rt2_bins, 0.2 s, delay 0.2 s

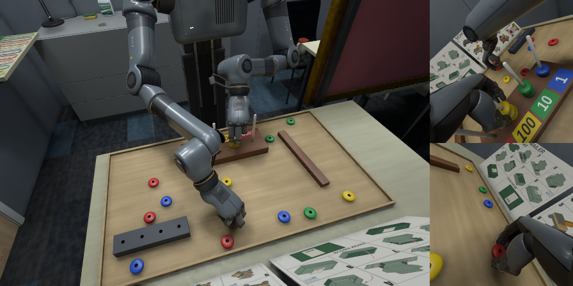R 698 -117 22, 1 0 -100, 82 57 1, 29, tips 17 22 124, 25 67 125, 6 67 124, -13 40 59. L 456 -21 90, 1 1 -100, -96 30 0, 31, tips 16 -21 124, 26 -69 125, 6 -69 125, -14 -43 57. Base. Camera 979 -208 631, -68 15 -72, 26 96 -4

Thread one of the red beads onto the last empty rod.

0 128 128 132 128 128 128 218 128 128 128 128 128 128 128 128 128 128 129 127 126 134 162 129 128 134 139 128 132 128 129 123 128 128 123 128 128 128 130 128 128 128
